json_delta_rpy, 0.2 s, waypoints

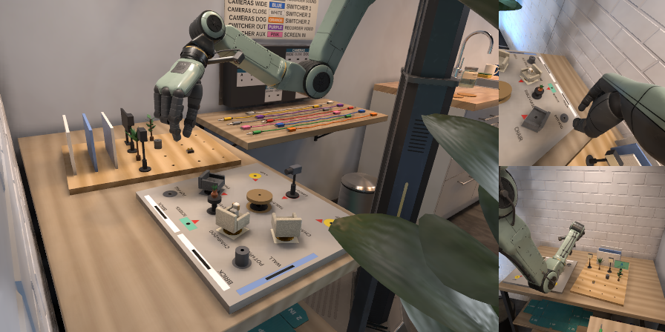R 429 462 157, 1 9 -100, 10 99 9, 8, tips 19 37 148, 21 76 150, 8 52 88, -13 48 79. Base. Camera 60 1111 397, 27 -88 -40, -95 -32 5

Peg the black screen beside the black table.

{"arm": {"position": {"x": 46.4, "y": -29.3, "z": 2.9}, "rotation": {"roll": -0.3, "pitch": -0.4, "yaw": -6.5}, "grip": 0.08, "thumb": {"thumb_x": 0.2, "thumb_y": -0.9, "thumb_z": 1.0}, "index": {"index_x": -0.1, "index_y": -0.1, "index_z": -0.1}, "middle": {"middle_x": 0.0, "middle_y": 0.0, "middle_z": 2.0}, "ring": {"ring_x": 0.0, "ring_y": 0.4, "ring_z": -0.5}}, "base": {"forward": -0.1, "left": 0.0, "turn_left": 0.0}}
